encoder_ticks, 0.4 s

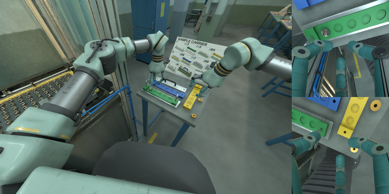R joints 97 50 -88 105 -117 97 -25, 530 -222 160, 20 18 -96, -60 -76 -27, 48, tips 0 -47 147, 21 12 147, -21 12 147. L joints 100 3 -102 52 -108 104 -91, 617 20 130, 0 0 -100, -28 -96 0, 32, tips 0 24 147, 21 -12 147, -21 -12 147. Torso joints 398. Base. Head 8 47. Camera 106 9 532, 67 10 -74, 14 -99 0
3155,2611,1050,3242,720,3153,1764,48,0,-47,147,21,12,147,-21,12,147,3183,2083,882,2643,818,3237,1011,32,0,24,147,21,-12,147,-21,-12,147,398,0,0,2048,2139,2583

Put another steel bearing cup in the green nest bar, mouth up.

3155,2610,1049,3241,719,3153,1765,48,0,-47,147,22,12,146,-22,13,147,3201,2228,968,3074,761,3259,1558,32,0,24,147,21,-12,147,-21,-12,147,398,0,0,2048,2138,2583
